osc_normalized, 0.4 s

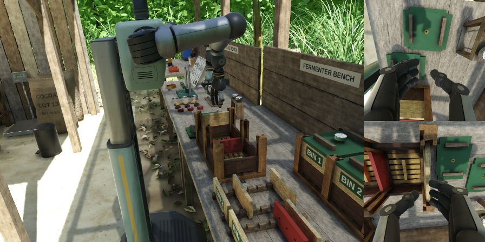R 392 160 233, -2 7 -100, -15 99 7, 21, tips 0 -20 144, 23 18 146, 0 18 147, -23 17 146. L 404 433 218, 0 1 -100, 99 10 0, 24, tips 0 22 145, 23 -20 147, 0 -20 147, -23 -20 147. Base. Camera 152 -1165 690, 2 93 -38, 99 -6 -8

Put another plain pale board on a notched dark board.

[-0.012, -0.526, 0.047, -0.008, -0.001, 0.407, 0.66, 0.000, 0.000, 0.000, 0.000, 0.000, 0.000, 0.000, 0.000, 0.000, 0.000, 0.010, 0.007, 0.001, -0.002, 0.000, 0.000, 0.000, 0.000, 0.63, 0.000, 0.000, 0.000, 0.000, 0.000, 0.000, 0.000, 0.000, 0.000, 0.000, 0.000, 0.000, 0.000, 0.000, 0.000]
